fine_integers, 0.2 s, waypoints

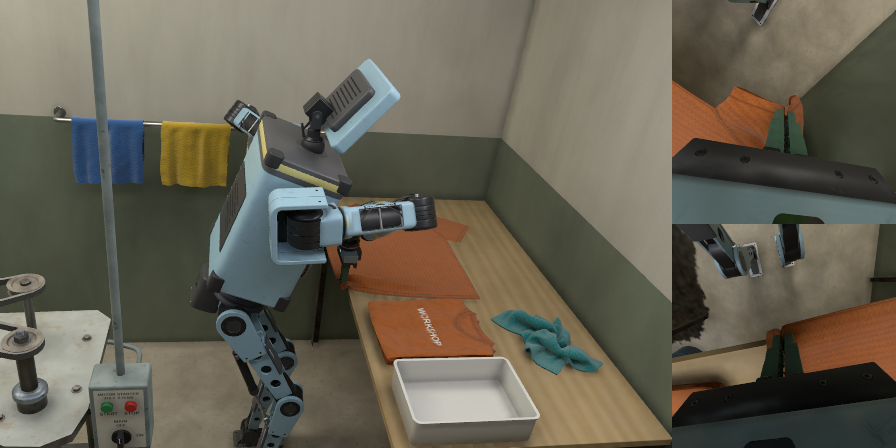R 238 53 834, -1 1 -100, -2 100 1, 4. L 146 471 834, 1 -2 -100, -51 86 -3, 4. Base. Camera -177 -1659 1981, 18 86 -47, 98 -15 11
23762,5292,83448,282,-31326,-152,412,14607,47084,83373,-8270,30238,-410,365,0,0,0

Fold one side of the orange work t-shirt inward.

23185,5247,83448,282,-31294,-119,203,14034,47078,83384,-8283,30248,-393,304,-27,23,0
